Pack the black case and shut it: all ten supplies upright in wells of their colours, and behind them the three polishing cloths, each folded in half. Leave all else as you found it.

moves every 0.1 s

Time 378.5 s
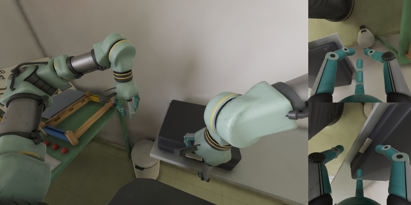C537 R539591301507597524527475593087t500449647i544526647m456526647e587492270 L473580341501600500400501509027t500521646i519489646m482490646e407541329 E520536

R539481490494487500500
R543484490494485499500
R546485489495485499500
R547485489495485499500
R548486488495486499500
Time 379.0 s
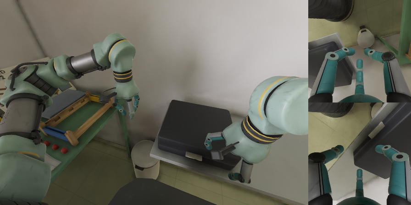C537 R556584298504598518508482598087t500449647i544526647m456526647e607497257 L473580341501600500400501509027t500521646i519489646m482490646e407541329 E520536

R548486489495486498500
R548486489495486498500
R548485489495485498500
R548485489495485499500
R547486489495486499500
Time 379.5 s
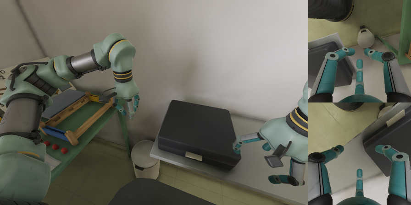C537 R574579294502599512489488599087t500449647i544526647m456526647e622504242 L473580341501600500400501509027t500521646i519489646m482490646e407541329 E520536

R544487490495487499500
R538488491496489499500
R530490493497491499500
R521493494498493499500
R513495496
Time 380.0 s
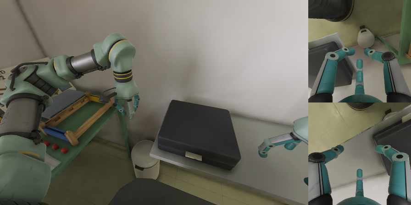C537 R587576291502600508475493597087t500449647i544526647m456526647e629510232 L473580341500600500400500509027t500521646i519489646m482490646e407541329 E520536

hold
hold
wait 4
R499499500
hold
hold
